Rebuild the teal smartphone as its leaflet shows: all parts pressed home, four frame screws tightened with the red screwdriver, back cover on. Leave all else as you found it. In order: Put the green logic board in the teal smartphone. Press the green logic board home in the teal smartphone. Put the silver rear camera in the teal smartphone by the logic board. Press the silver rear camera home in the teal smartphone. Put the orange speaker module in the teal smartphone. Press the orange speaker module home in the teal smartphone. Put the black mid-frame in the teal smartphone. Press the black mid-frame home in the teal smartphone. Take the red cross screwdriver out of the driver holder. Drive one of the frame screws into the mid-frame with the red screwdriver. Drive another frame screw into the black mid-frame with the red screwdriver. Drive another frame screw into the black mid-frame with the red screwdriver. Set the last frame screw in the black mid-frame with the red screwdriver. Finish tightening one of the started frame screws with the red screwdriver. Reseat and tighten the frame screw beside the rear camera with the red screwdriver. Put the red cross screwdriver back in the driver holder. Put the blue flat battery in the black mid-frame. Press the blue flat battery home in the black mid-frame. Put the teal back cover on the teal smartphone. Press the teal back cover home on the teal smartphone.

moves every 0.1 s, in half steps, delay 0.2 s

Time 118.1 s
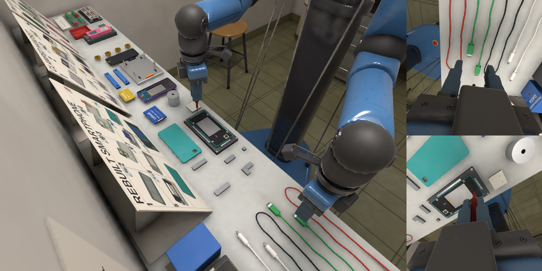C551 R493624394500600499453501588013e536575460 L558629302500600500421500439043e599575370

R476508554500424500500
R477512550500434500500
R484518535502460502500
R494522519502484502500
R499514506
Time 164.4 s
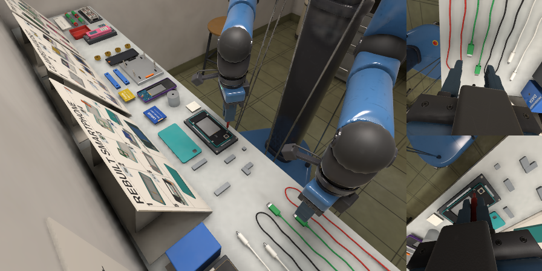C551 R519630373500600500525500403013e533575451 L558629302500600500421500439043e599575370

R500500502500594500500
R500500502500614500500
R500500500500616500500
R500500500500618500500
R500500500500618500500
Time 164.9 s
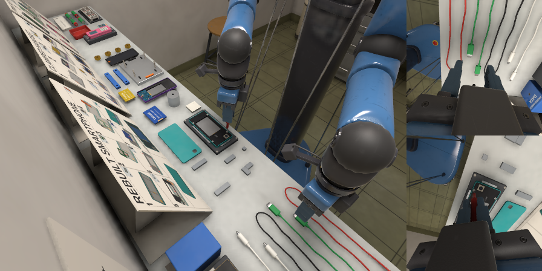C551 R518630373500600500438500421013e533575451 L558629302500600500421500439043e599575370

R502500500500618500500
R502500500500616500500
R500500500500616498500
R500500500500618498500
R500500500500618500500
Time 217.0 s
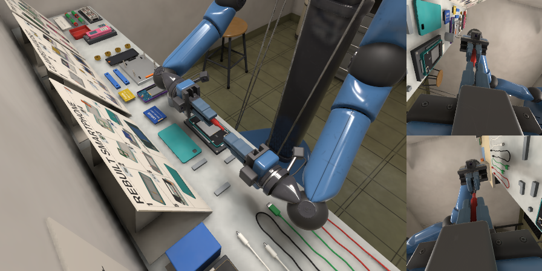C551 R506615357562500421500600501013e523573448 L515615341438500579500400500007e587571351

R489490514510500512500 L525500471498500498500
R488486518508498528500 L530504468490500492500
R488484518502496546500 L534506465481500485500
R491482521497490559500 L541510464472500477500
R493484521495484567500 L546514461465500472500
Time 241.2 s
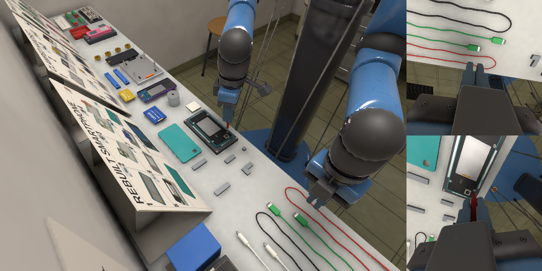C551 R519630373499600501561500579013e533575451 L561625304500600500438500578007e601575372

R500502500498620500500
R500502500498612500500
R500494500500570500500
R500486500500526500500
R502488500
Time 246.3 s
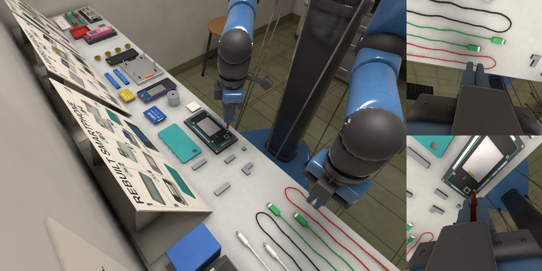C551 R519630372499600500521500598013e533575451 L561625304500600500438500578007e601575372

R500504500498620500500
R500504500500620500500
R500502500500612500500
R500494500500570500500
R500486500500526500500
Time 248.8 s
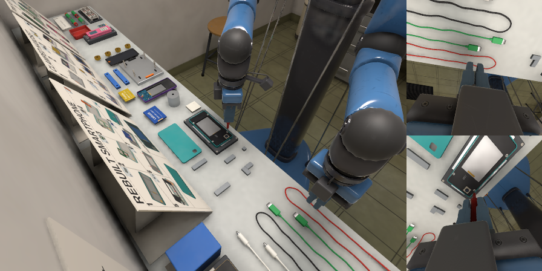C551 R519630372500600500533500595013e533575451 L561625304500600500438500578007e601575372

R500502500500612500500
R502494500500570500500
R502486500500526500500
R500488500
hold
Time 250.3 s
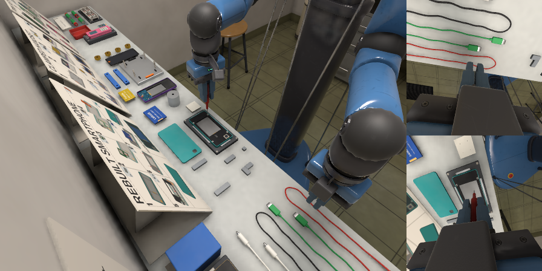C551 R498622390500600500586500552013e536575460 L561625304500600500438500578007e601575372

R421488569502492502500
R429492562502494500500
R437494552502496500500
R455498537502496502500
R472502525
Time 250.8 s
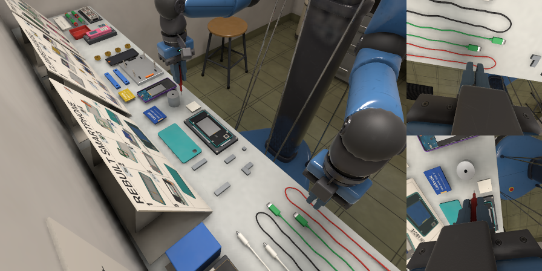C551 R476619410500600500582500558013e537575460 L561625304500600500438500578007e601575372

R487502512
R495500503500500500500
hold
hold
R500514498
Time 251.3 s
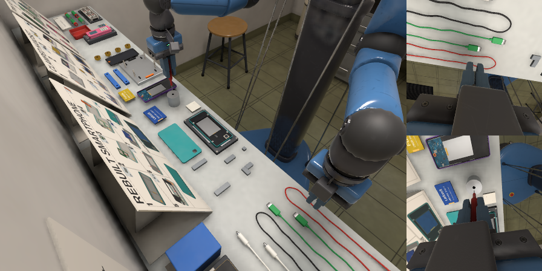C551 R473619413500600500581500559013e536575459 L561625304500600500438500578007e601575372

R500528498
R500536500
R500538500
R502532500
R502522500
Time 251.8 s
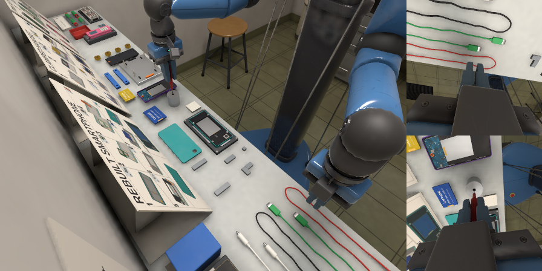C551 R472626413500600500581500559013e537575460 L561625304500600500438500578007e601575372

R500512500
hold
hold
hold
R500506500
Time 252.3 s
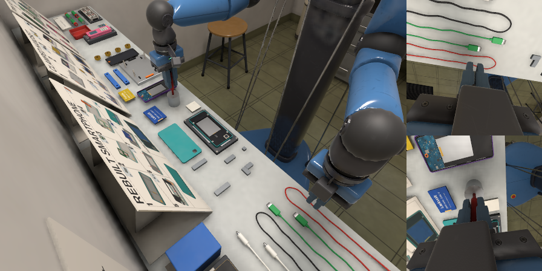C551 R473630413500600500581500559013e537575460 L561625304500600500438500578007e601575372

R500514500
R500516500
R500512500
R500506500
hold
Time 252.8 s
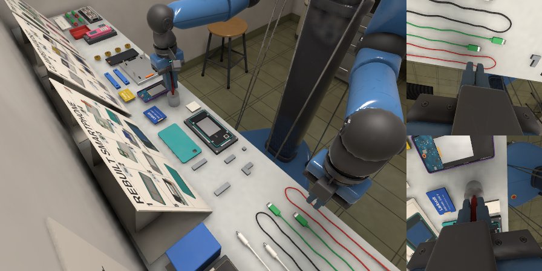C551 R473633413500600500581500559013e537575460 L561625304500600500438500578007e601575372

hold
R500500500500500500540
R500500500500500500540
R500500500500500500540
R500500500500500500540
R500500500500500500540
R500500500500500500538
hold
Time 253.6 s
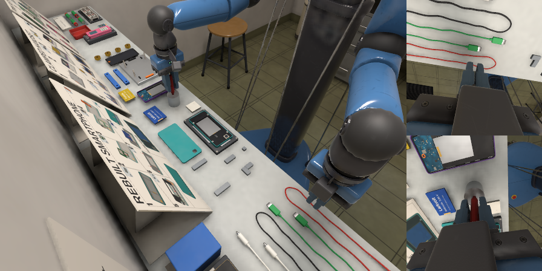C551 R473634413500600500581500559034e537575460 L561625304500600500438500578007e601575372

hold
hold
hold
R500490500
R500474500
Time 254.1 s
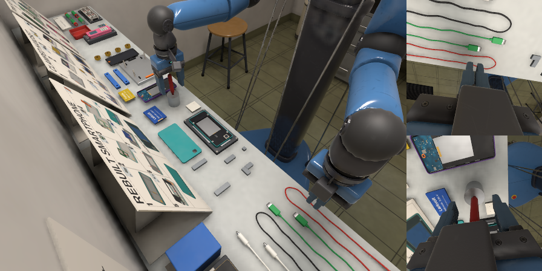C551 R473634413500600500581500559065e537575460 L561625304500600500438500578007e601575372

R500458500
R500442500
R500436500
R500440500
R488456487
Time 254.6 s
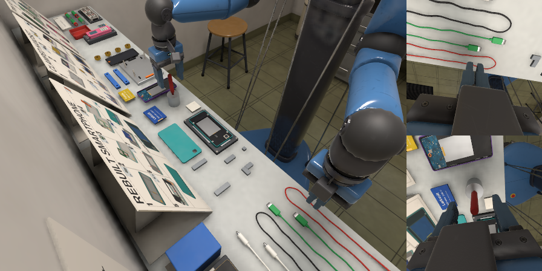C551 R472623413499600500581501559065e537575459 L561625304500600500438500578007e601575372

R467478466500496498500
R449498446500494498500
R441516436500492500500
R447540443500492500500
R462566461500494500500
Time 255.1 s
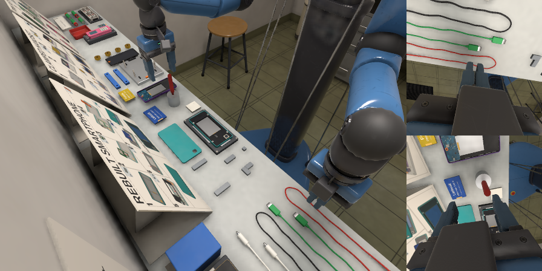C551 R463617402500600500578500562065e524574450 L561625304500600500438500578007e601575372

R480578479500496502500
R493576492
R500562498
R500544500
R500526502
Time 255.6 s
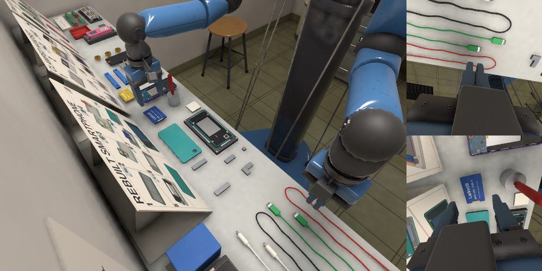C551 R457635396500600501576500565065e519573446 L561625304500600500438500578007e601575372

hold
hold
hold
R502500500
hold
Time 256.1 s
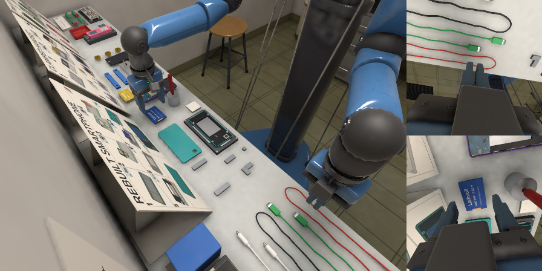C551 R457639397500600500576500565065e519573446 L561625304500600500438500578007e601575372

R500502500
R498512498
R499522496500498500500
R501532496
R500534498498498500500
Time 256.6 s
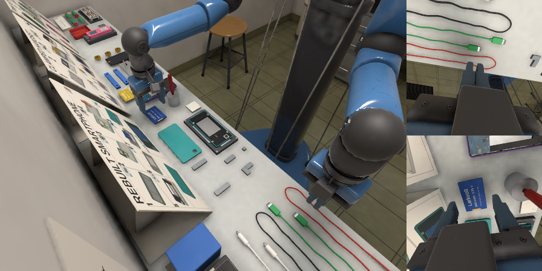C551 R457642396500600500576500565065e519573445 L561625304500600500438500578007e601575372

R500528500
R500520500500500500500
R500510500
R500502500
hold
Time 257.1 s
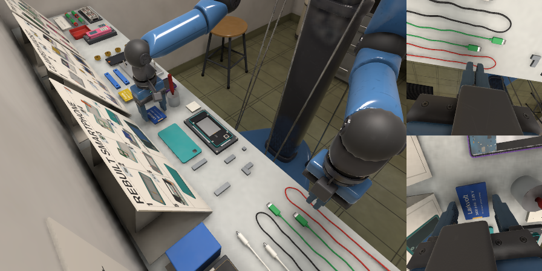C551 R457648396500600500575500566065e518572444 L561625304500600500438500578007e601575372

hold
R500500500500500500482
hold
hold
hold
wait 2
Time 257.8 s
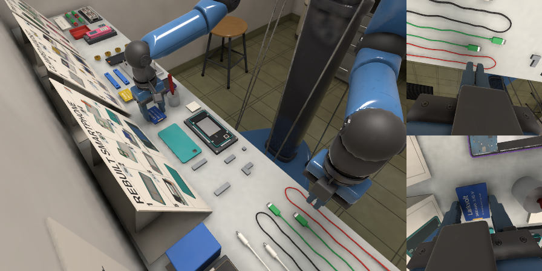C551 R457648396500600500575500566051e518572444 L561625304500600500438500578007e601575372

R502490498500500500495
R505472497
R520462486
R540462466500502500500
R560474452
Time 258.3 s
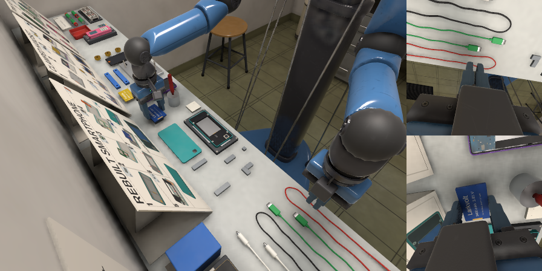C551 R459643394500600500575500566050e519573445 L561625304500600500438500578007e601575372

R572486444500502500500
R581494448
R587498458498504498500
R592498473
R595498488500504500500
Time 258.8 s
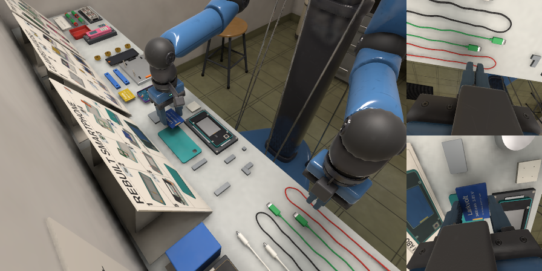C551 R479640381500600500577500564050e526574445 L561625304500600500438500578007e601575372

R588498499
R577500503498502498500
R559502503498502498500
R538504502
R522504503
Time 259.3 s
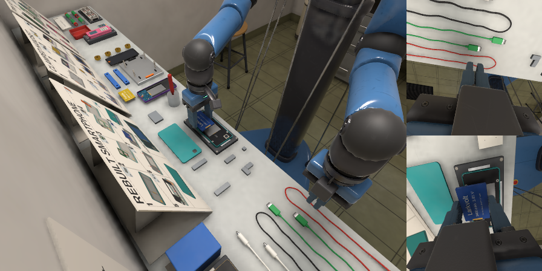C551 R501639379500600500579501562050e532575453 L561625304500600500438500578007e601575372

hold
R502500500
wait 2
R500508498493500503500
R500516498487500505500
R500516500487500505500
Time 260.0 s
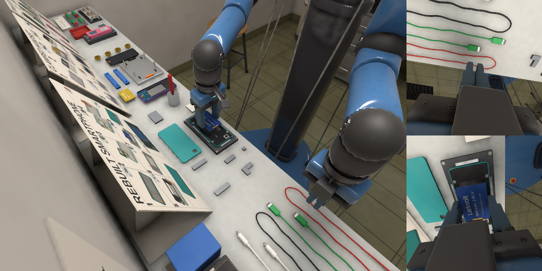C551 R504640379500600499579501562050e533575455 L561625304500600500438500578007e601575372

R500514500491500502500
R500510500496500501500
R500508500
hold
R502500502
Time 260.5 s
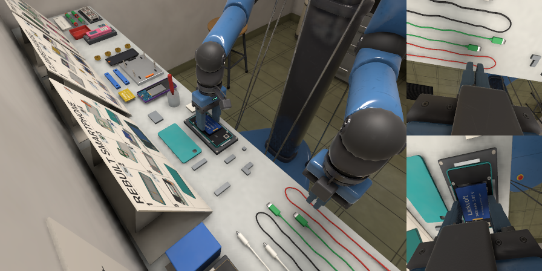C551 R504644379497600491579508561050e535575458 L561625304500600500438500578007e601575372

R502500502502500498500
R500502502507500497500
R500504502511500496500
R500506500515500495500
hold
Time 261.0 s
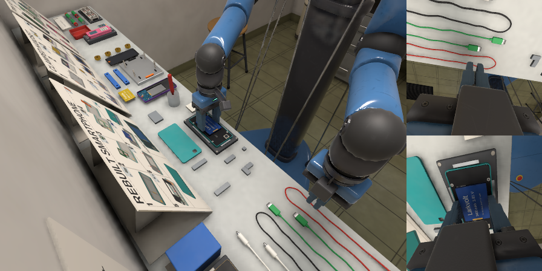C551 R504645380498600494579505561050e534575456 L561625304500600500438500578007e601575372

R500502500
hold
hold
R500500502500500500510
R500500500500500500506
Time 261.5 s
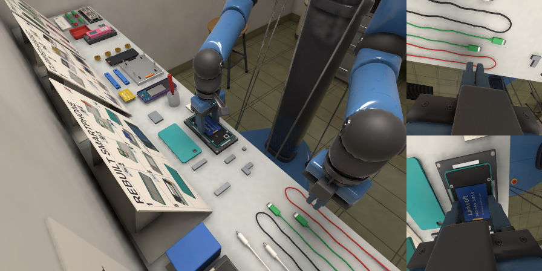C551 R504646380500600500579500562050e533575453 L561625304500600500438500578007e601575372

hold
hold
R500498500
R500494500
R500492500
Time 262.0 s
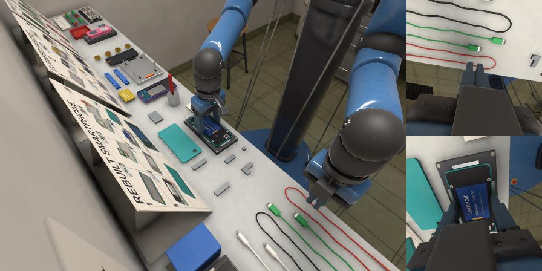C551 R504646380500600500579500562056e533575453 L561625304500600500438500578007e601575372

hold
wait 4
R500500500500500500462
hold
hold
hold
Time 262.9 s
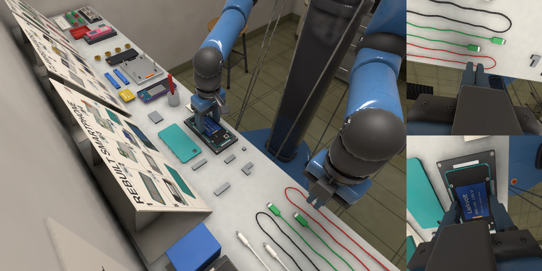C551 R504645380500600500579500562056e533575453 L561625304500600500438500578007e601575372

hold
hold
hold
hold
R500502500
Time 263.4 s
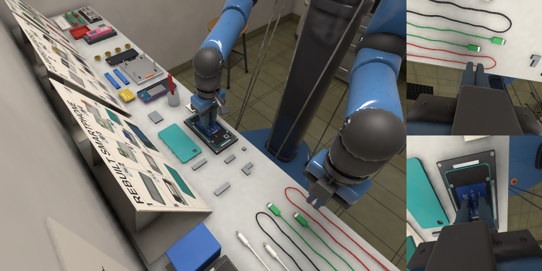C551 R504645380500600500579500562018e533575453 L561625304500600500438500578007e601575372

R500508500
R502512500
R502512500
R502514502
hold
hold
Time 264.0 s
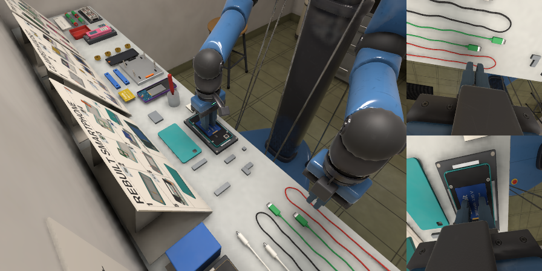C551 R504646380500600499579501561018e533575453 L561625304500600500438500578007e601575373

R498496500500500498540
R493480494500500500540
R474464478500502500540
R455462461500502500540
R443472451500502500540
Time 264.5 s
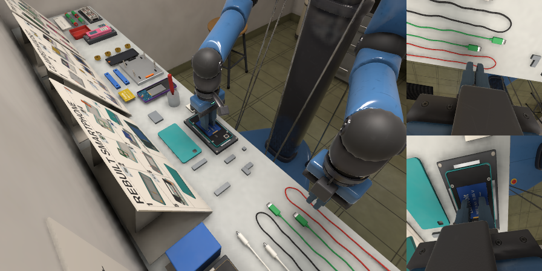C551 R501642377500600500579500561018e532575451 L561625304500600500438500578007e601575372

R438482447500502500540
R443490451500502500539
R454496459
R469504475500502502500
R481508485
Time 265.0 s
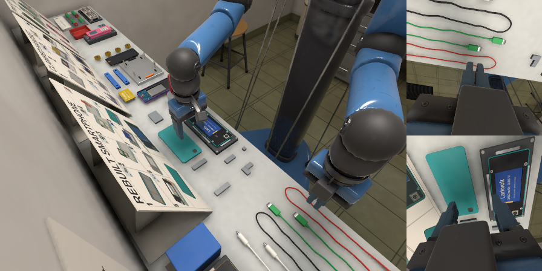C551 R487638365501600500580500560080e523571435 L561625304500600500438500578007e601575372

R493506494500500500500
hold
R500500500
hold
R500502500
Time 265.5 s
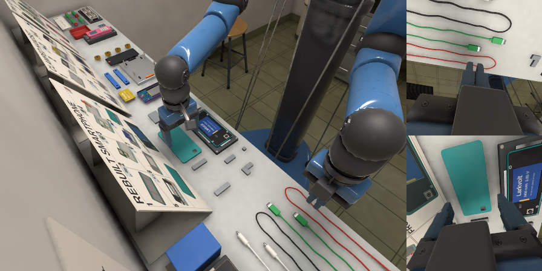C551 R483639363500600500581500559083e521570432 L561625304500600500438500578007e601575372

R500514500
R498526500500498500500
R498536498500496500500
R498540498500496502500
R498534498
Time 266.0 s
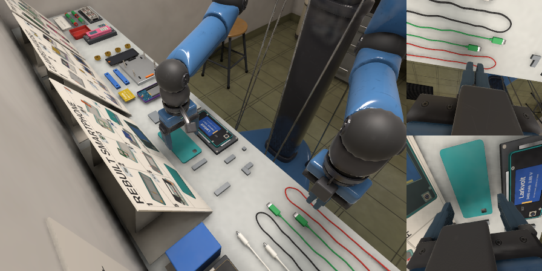C551 R483645362500600500580500561083e520570431 L561625304500600500438500578007e601575372

R500522500
R502510500
hold
R500500502
hold
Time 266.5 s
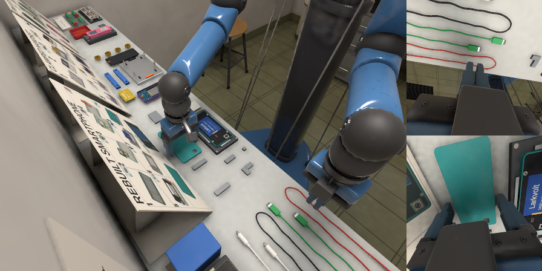C551 R483650362499600500579500561083e520569430 L561625304500600500438500578007e601575372

R500500500
hold
R500500500500500500486
hold
hold
hold
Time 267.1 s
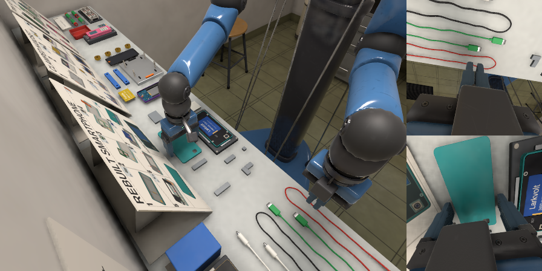C551 R483650362499600500579500561074e520569430 L561625304500600500438500578007e601575372

hold
hold
R502488500500500500495
R504470501
R520458504
R547454508
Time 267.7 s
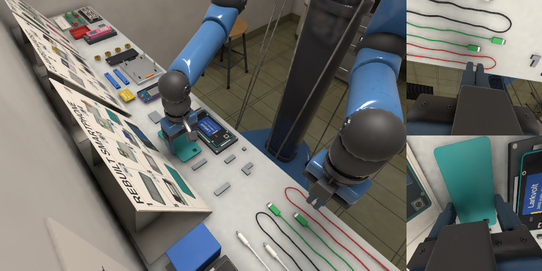C551 R484646362499600500579501561072e520570431 L561625304500600500438500578007e601575372

R565464510500498498500
R571484514
R561498511
R543504508500500500500
R524504503
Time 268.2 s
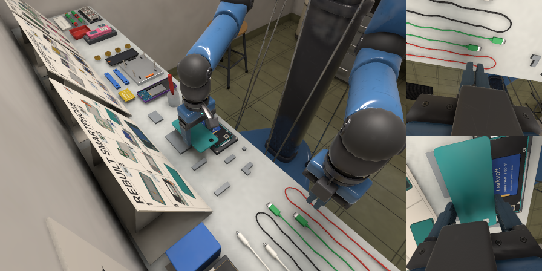C551 R499640365500600500578500562072e527573439 L561625304500600500438500578007e601575372

hold
R502500500
hold
hold
R508502510500500498500
R517506524503500497500
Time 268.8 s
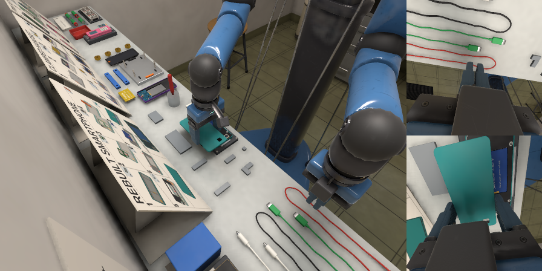C551 R502641365500600500579500562072e528573440 L561625304500600500438500578007e601575372

R523508534505500495500
R523512536505500495500
R517516526503500497500
R511516515503502497500
R505512505
